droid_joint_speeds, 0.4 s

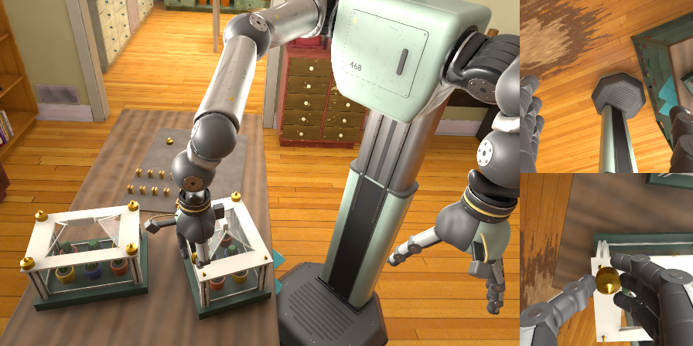R joints 94 -9 -124 42 -69 27 -108, 655 -7 212, 0 -2 -100, -30 -96 2, 21, tips 0 -18 146, 23 13 145, 0 20 147, -23 14 146. L joints 144 60 -140 116 -80 21 -110, 448 385 377, -1 0 -100, 40 -91 0, 126, tips 0 76 145, 23 -74 147, 0 -74 147, -23 -74 147. Torso joints 927. Base. Camera 931 440 847, -56 -56 -61, -74 67 6

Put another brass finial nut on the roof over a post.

[0.10, -0.02, -0.32, 0.19, 0.33, 0.21, -0.95, 0.95, 0.000, -0.005, 0.001, 0.000, 0.003, 0.001, 0.000, 0.005, 0.001, 0.000, 0.002, 0.001, 0.00, 0.01, -0.01, 0.00, 0.00, 0.00, -0.01, 0.00, 0.000, 0.000, 0.000, 0.000, 0.000, 0.000, 0.000, 0.000, 0.000, 0.000, 0.000, 0.000, 0.000, 0.000, 0.000, 0.000]
